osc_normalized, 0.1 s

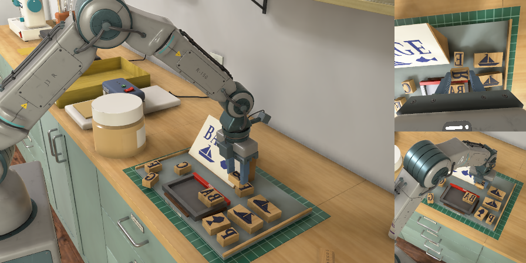R 635 -69 970, 12 3 -99, 18 -98 -1, 44. Base. Camera 167 -812 1561, 38 80 -47, 91 -42 2

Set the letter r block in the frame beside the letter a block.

[-0.077, 0.031, 0.001, 0.005, 0.003, -0.292, 0.31, 0.000, 0.000, 0.000]
